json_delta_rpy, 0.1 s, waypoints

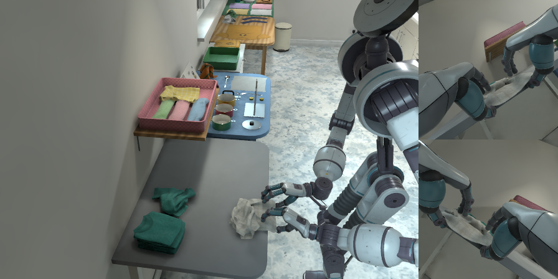R 378 82 757, 77 20 -60, 58 17 80, 47, tips 21 24 153, 30 91 154, 6 91 154. L 373 202 756, 77 -19 -61, -59 16 -79, 46, tips 22 -25 153, 30 -91 155, 6 -92 155. Base. Camera 456 1285 1892, 13 -82 -56, -99 -15 -1

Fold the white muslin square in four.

{"right": {"position": {"x": -0.3, "y": 0.1, "z": 0.0}, "grip": 0.37, "thumb": {"thumb_x": -0.1, "thumb_y": 1.1, "thumb_z": 0.0}, "index": {"index_x": -0.1, "index_y": 0.3, "index_z": 0.3}, "middle": {"middle_x": 0.0, "middle_y": -0.4, "middle_z": 0.0}}, "left": {"position": {"x": 0.0, "y": 0.0, "z": 0.1}, "grip": 0.35, "thumb": {"thumb_x": 0.0, "thumb_y": -2.5, "thumb_z": -0.5}, "index": {"index_x": 0.0, "index_y": 2.0, "index_z": 0.0}, "middle": {"middle_x": 0.0, "middle_y": 1.9, "middle_z": -0.5}}, "base": {"forward": 0.3, "left": 0.2, "turn_left": 0.0}}
